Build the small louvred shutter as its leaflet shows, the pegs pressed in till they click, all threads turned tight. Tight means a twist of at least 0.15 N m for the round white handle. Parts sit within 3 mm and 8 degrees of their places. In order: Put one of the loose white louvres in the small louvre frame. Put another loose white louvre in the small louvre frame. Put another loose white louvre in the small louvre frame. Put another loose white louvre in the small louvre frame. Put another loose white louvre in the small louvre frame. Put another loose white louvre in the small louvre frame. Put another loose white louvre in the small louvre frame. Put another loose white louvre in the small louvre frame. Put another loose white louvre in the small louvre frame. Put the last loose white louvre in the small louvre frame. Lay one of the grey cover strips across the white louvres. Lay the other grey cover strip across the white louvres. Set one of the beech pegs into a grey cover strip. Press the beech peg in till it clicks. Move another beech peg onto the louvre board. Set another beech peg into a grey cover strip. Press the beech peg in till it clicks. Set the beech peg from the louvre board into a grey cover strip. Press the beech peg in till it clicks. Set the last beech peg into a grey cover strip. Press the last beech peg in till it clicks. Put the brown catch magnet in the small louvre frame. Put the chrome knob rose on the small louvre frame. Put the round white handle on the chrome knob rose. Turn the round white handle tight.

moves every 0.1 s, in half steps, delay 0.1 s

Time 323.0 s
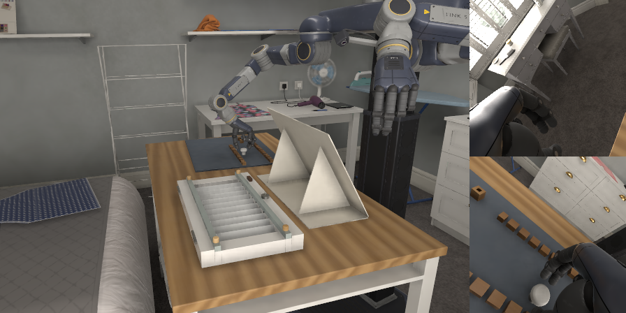C518 R506611621500600500596500528038t515521625i524574625m506573625r490541566l479539559e531516645 L571541415500600500529500596021t514471624i524435626m506435625r490460566l479461560e655500423

R502510500
hold
R502500502
hold
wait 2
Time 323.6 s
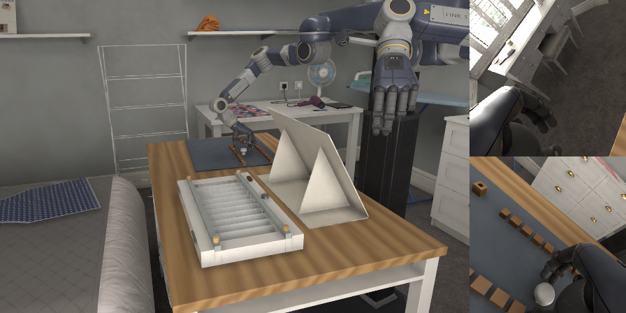C518 R507613621500600500596500528038t515521625i524574625m506573625r490541566l479539559e531518644 L571541415500600500529500596021t514471624i524435626m506435625r490460566l479461560e655500423

Rt500506500i500495500m500495500
hold
Rt500506500i500495500m500495500
Rt500505500i500495500m500495500
Rt500505500i500495500m500495500
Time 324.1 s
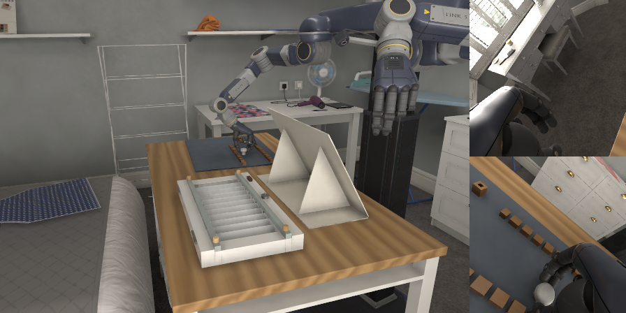C518 R507613621500600500596500528026t515527625i524568625m506568625r490541566l479539559e531518644 L571541415500600500529500596021t514471624i524435626m506435625r490460566l479461560e655500423

Rt500500499i500495500m500501500
Ri500495500
Rt500508498i500498499m500496498
Rt501514497i499497498m500493498r500500497l500500498
